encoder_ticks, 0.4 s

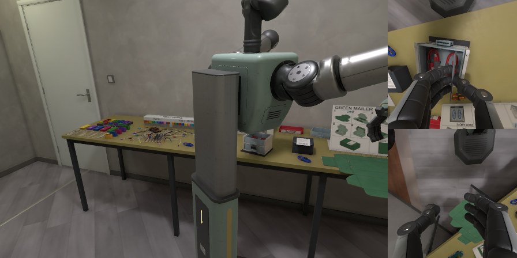R joints 138 64 -128 130 -82 19 60, 401 -334 327, -1 1 -100, 0 100 1, 48, tips 0 -34 145, 23 31 147, 0 32 147, -23 32 147. L joints 117 3 134 114 47 7 99, 427 429 170, 8 -12 -99, -47 87 -14, 0, tips 0 8 144, 23 -6 146, 0 -6 146, -23 -7 146. Torso joints 830. Base. Camera -537 -731 659, 40 86 -32, 90 -44 -4
3620,2777,586,3522,1110,2264,2728,48,0,-34,145,23,31,147,0,32,147,-23,32,147,3385,2086,3569,3343,2588,2132,3179,0,0,8,144,23,-6,146,0,-6,146,-23,-7,146,830,0,0,2048

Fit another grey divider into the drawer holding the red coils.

3617,2766,589,3523,1113,2266,2738,48,0,-34,145,23,32,146,0,32,147,-23,31,147,3381,2095,3568,3335,2590,2134,3177,0,0,-16,130,23,7,140,0,7,140,-23,6,140,830,0,-24,2009
